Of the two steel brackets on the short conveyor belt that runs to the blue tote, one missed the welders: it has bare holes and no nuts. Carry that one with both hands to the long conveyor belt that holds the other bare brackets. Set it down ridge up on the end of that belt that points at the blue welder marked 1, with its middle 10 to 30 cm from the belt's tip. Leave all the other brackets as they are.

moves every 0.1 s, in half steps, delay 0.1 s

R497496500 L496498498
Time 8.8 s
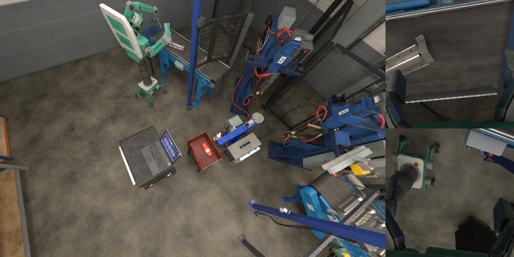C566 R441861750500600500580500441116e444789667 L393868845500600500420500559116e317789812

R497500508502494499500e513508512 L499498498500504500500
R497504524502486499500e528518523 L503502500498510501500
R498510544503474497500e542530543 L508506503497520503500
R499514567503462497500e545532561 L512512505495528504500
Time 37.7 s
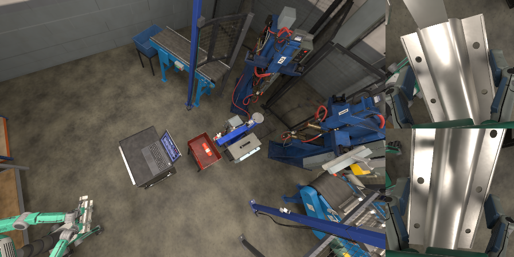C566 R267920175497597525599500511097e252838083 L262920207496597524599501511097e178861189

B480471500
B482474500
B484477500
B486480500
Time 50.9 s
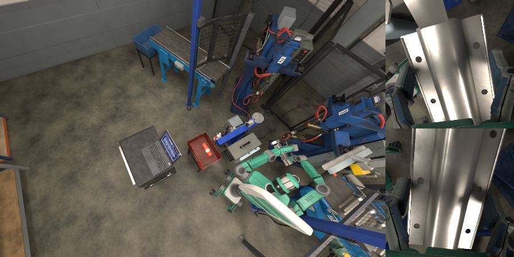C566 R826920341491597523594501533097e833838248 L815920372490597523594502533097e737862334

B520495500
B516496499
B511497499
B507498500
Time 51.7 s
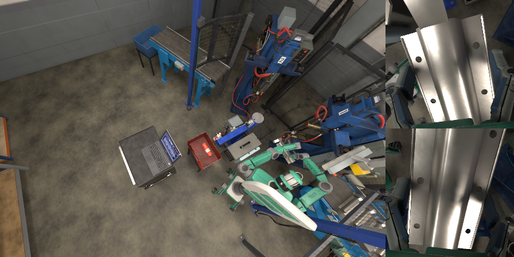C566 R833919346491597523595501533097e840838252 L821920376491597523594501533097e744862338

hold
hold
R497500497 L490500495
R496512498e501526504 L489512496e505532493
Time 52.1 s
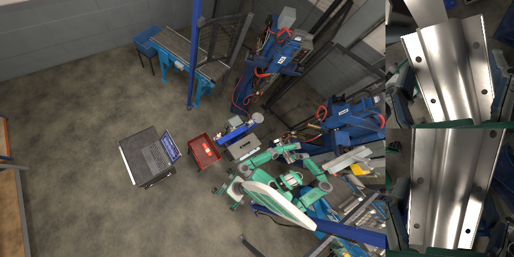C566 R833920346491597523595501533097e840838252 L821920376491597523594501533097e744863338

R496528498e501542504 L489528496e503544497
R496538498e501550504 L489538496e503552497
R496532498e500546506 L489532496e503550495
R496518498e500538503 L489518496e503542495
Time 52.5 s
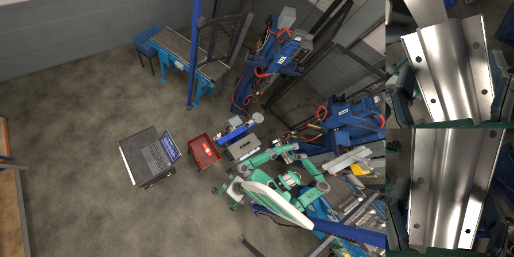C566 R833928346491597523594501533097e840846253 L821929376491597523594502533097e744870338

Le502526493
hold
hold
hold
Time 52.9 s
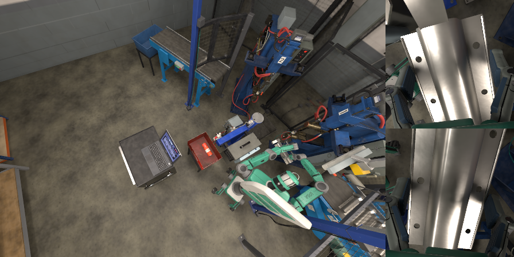C566 R833929346491597523594500533097e840847252 L821929376491597523594501533097e744872338

hold
B502500498
B507500492
L492494497 B514501482
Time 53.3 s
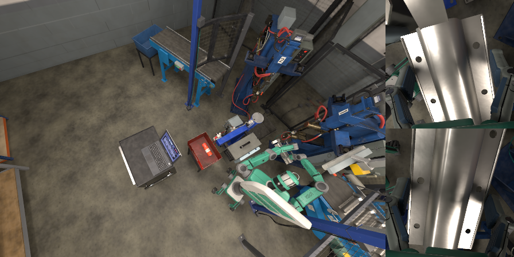C566 R834929345492597523595500532097e840847252 L823929376491597523595501532097e746872339

B522501471
B530501460
B537500451
B543500443
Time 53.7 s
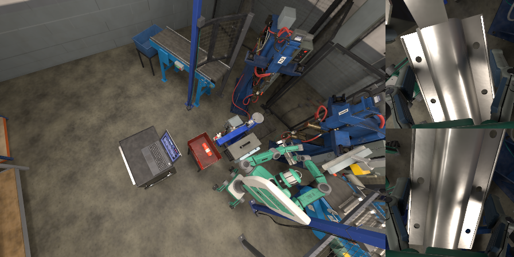C566 R852929340494597524598500521097e848848247 L844930372494597524598501521097e763874342

B548500435
B553500428
B557499425
B560499421
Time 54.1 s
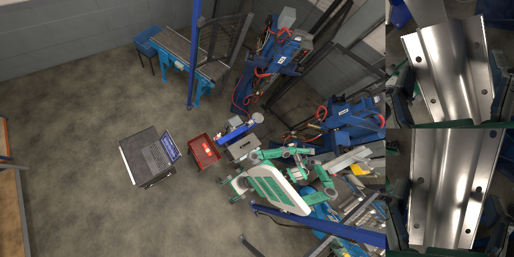C566 R883929326499597525600500501097e860848235 L881930359498597524600501501097e797874345

B562499418
B562499417
B561499419
B559499421
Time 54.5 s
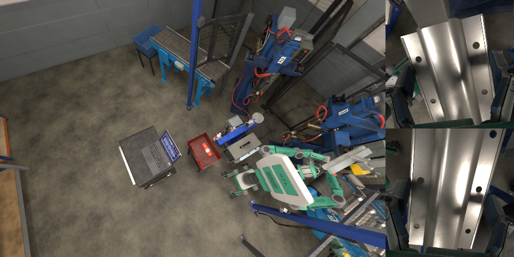C566 R915929301505597524597501477097e870848218 L921930333504597524597502477097e836874341

B556500425
B553500430
B548500436
B542500443
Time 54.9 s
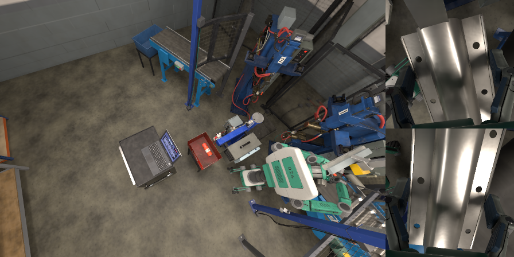C566 R937929274510597523590501457097e876848202 L950930304509597523590502457097e868873329

B536500452
B529500461
B521501471
B513501482
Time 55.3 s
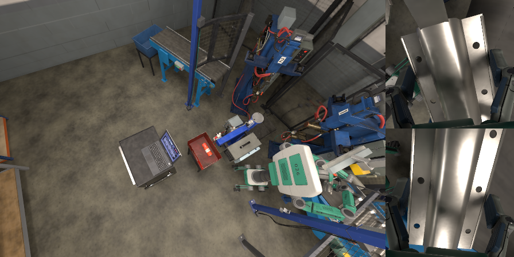C566 R947929256513597522584501446097e878847192 L963930284512597522584502446097e885873320

B506501492
hold
hold
hold
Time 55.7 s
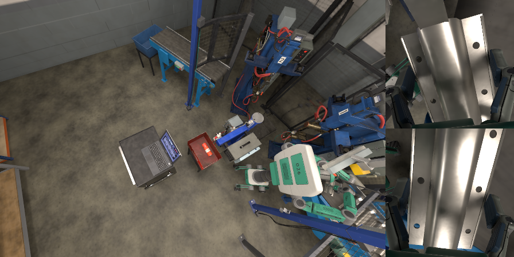C566 R948929254513597521583500445097e878847192 L965930282513597521583501445097e887873319

hold
hold
hold
R496494501500500500500 L490494506 B501500499
B509504491
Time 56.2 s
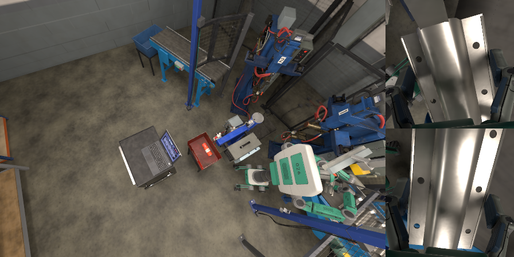C566 R948929254513597521583501445097e878847192 L965930282512597521583501445097e887874318

B523509478
B537514464
L498500510 B546517455
B548518452
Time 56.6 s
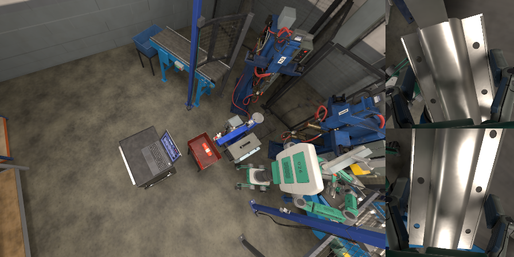C566 R956929246515597520579501439097e883848189 L975930272514597520579501439097e903875313

L489492509499498498500 B543516457
R491490502 B532511468
B517505483
hold
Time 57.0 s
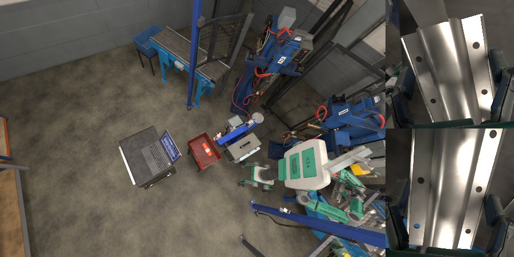C566 R967929234517597518572501430097e886847185 L989930258516597518572501430097e919873308

hold
hold
hold
hold
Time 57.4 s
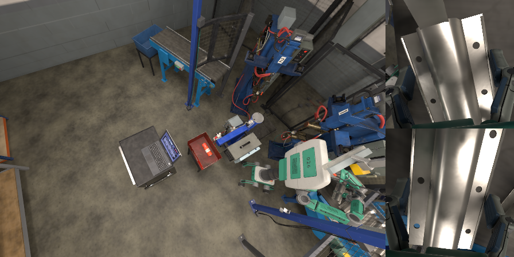C566 R966929232517597518571500430097e886847184 L988929257516597518572501430097e919873308

hold
hold
hold
hold
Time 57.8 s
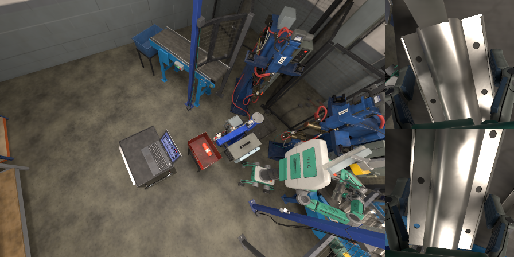C566 R966929233517597518571500430097e886847185 L988930257516597518572501430097e919873308

hold
B505500497
B512500493
B516500492
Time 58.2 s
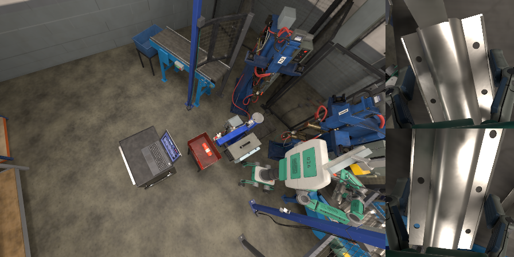C566 R967928231518597518571500429097e887847184 L990929255517597518571501429097e921873307

B510500495
hold
hold
hold
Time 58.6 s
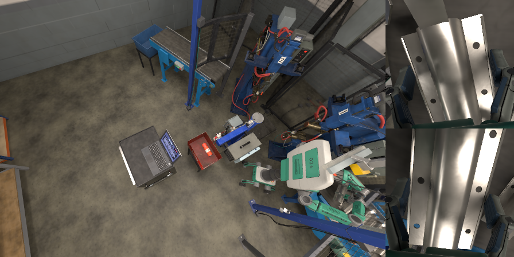C566 R970929229518597518570500429097e889847182 L992929253517597518570501429097e924873305

hold
hold
hold
hold
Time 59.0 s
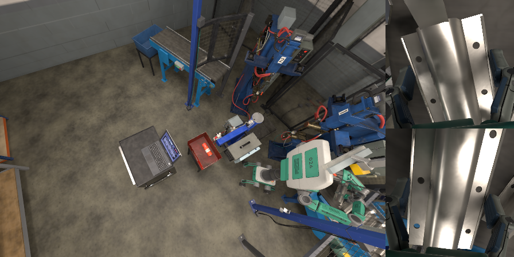C566 R970929229517597518570500429097e889847183 L992930253517597518570501429097e924873305

R497496503 L491496508
R497510503e504522502 L494510508e498528494
R497526503e504540502 L492526507e496546493
R497542503e504552502 L491542508e498556494
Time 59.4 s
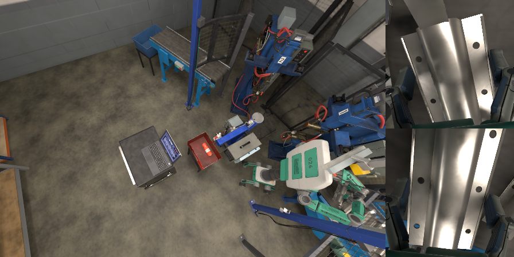C566 R970932229517597518570500429097e889851183 L992933253517597518570501429097e924877305

R497548503e507556502 L491548508e499558496
R497542503e506554500 L492542507e499556496
R497532503e504548502 L492532507e496550495
R497532503e504546502 L491532508e496550495
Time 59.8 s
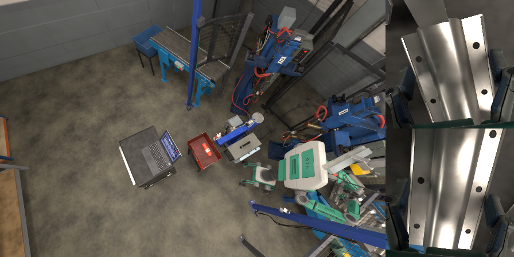C566 R970943229517597518570500429097e889860183 L992944253516597518570501429097e924886305

R497530503e504546502 L491530508e496550495
R497520503e501542502 L492520507e495546494
hold
R497494503
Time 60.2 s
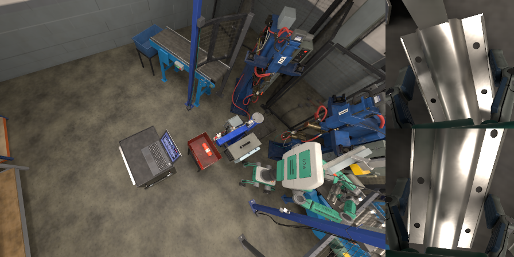C566 R970948229518597518570500429097e889867183 L992948253517597518570501429097e924892305

hold
hold
hold
R497498503500500500519 L492504509500500500519
hold
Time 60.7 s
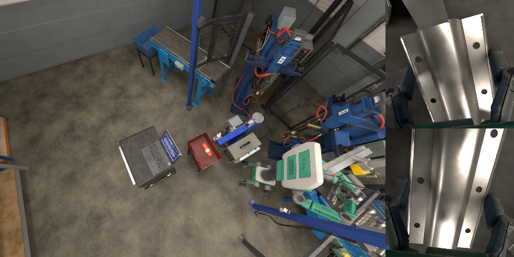C566 R970948229518597518570500429097e889867183 L992948253517597518570501429097e924892306

hold
hold
hold
hold
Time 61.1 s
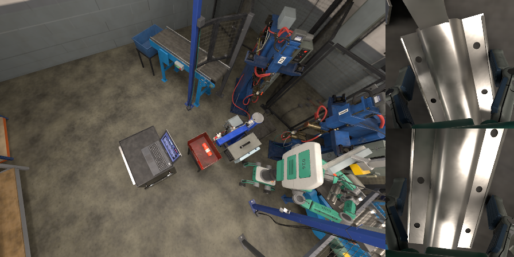C566 R969948229518597518570500429116e889867183 L992949253517597518570501429113e924891306

hold
R498496501
R498494501 L494494505
R498486501 L494488505
R497470503 L492472507
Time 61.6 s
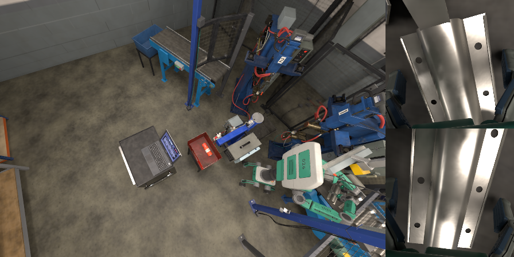C566 R970948229517597518570500429116e888866183 L992948253517597518570501429116e924892306

R494444505 L488444508
R487420506 L484420509
R477410510 L474410512
R471416509e476468494 L468416515
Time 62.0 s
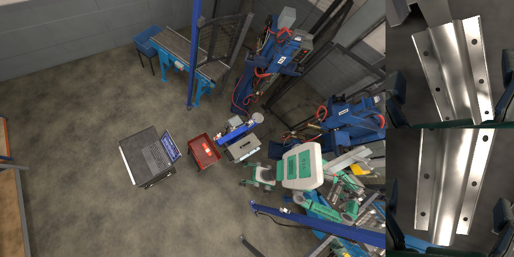C566 R968935230518597518570500429116e884859182 L991936253517597518570501429116e924880309

R474438509e483480493 L471436515
R484462506 L479464510
R493484504 L490484506
hold
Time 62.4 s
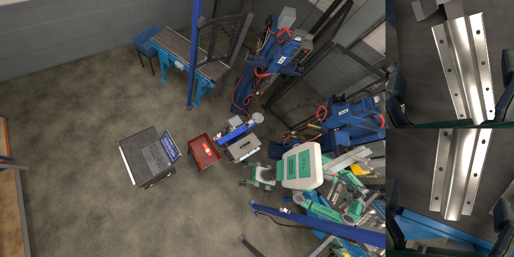C566 R964924231518597518570500429116e881854181 L986925255517597518570500429116e924871313

hold
hold
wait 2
L497496505
L495496507
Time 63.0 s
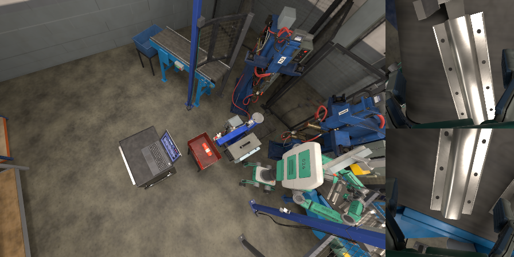C566 R964924231518597518570500429116e881854181 L986925255517597518570501429116e924870313

L495496507
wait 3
L497496505
hold
hold
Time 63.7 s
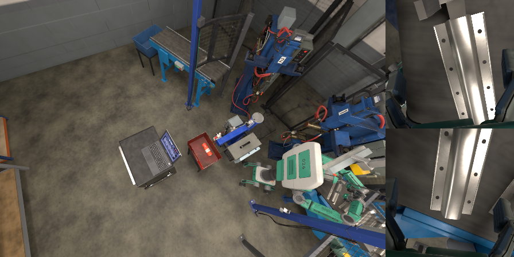C566 R964924231518597518570500429116e881854181 L985925256517597518570501429116e924870314

hold
hold
hold
hold
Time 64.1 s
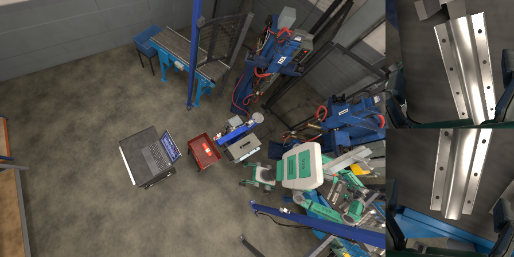C566 R964924231518597518570500429116e881854181 L985925256517597518570501429116e924870314

hold
hold
hold
hold
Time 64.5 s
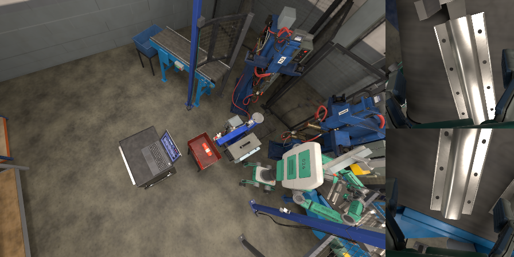C566 R964924231518597518570500429116e881854181 L985925256517597518570501429116e924870314

done
